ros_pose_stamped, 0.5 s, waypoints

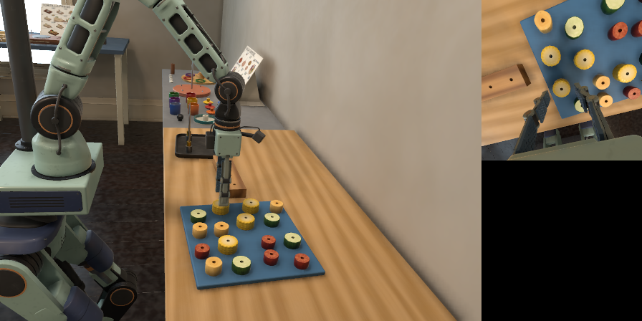R 430 -63 73, 0 0 -100, -1 -100 0, 60. Base. Camera 278 -940 578, 20 89 -42, 98 -17 9
pose: {position: {x: 0.4301, y: -0.0628, z: 0.0731}, orientation: {x: 1.000, y: -0.003, z: 0.001, w: 0.001}}
gripper: {position: 0.0599}
base: {forward: 0.0000, left: 0.0000, turn_left: 0.000}

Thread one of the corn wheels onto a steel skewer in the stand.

pose: {position: {x: 0.4302, y: -0.0628, z: 0.0400}, orientation: {x: 1.000, y: 0.000, z: 0.000, w: 0.000}}
base: {forward: 0.0001, left: 0.0005, turn_left: 0.000}
